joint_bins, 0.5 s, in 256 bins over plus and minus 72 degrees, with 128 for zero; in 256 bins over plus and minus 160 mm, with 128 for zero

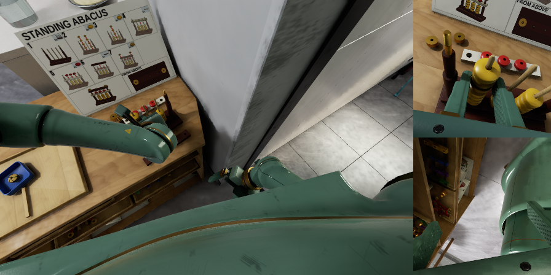R joints -15 29 -27 115 60 -69 85, 238 -107 676, 9 56 -82, -63 -61 -48, 110. L joints 84 17 -119 112 69 -130 0, 481 123 846, 74 34 -58, 42 -91 0, 28. Torso joints 308. Camera 139 -16 1323, 44 -11 -89, -25 -97 0

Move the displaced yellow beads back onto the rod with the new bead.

128 128 128 128 128 128 128 255 138 131 134 139 145 117 132 51 128
